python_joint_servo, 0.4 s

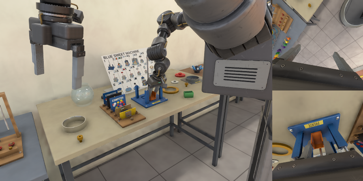R joints 91 27 -129 120 -67 -40 -146, 471 -271 57, 37 -17 -91, 50 86 4, 35. L joints 150 55 -129 129 -81 20 -115, 424 402 382, 19 9 -98, -98 1 -19, 110. Torso joints 742. Base. Camera 71 675 497, 44 -82 -37, -89 -45 -7
right.servo_j([1.590, 0.473, -2.252, 2.103, -1.165, -0.691, -2.551])
right.gripper.move(0.035)
left.servo_j([2.614, 0.955, -2.250, 2.245, -1.412, 0.351, -2.007])
left.gripper.move(0.110)
torso.move(0.742)
base.move(0.000, 0.000, 0.000)

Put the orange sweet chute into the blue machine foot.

right.servo_j([1.594, 0.475, -2.235, 2.052, -1.149, -0.604, -2.618])
right.gripper.move(0.029)
left.servo_j([2.613, 0.954, -2.250, 2.242, -1.412, 0.351, -2.009])
